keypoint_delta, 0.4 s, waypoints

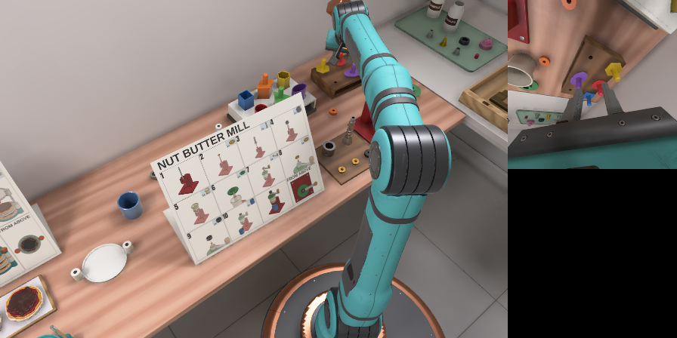R 283 853 1095, 11 90 42, -96 0 27, 35. Base. Camera 1006, 0 80 60, 100 0 0

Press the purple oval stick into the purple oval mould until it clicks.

R553521517497500504495500498 B500500500
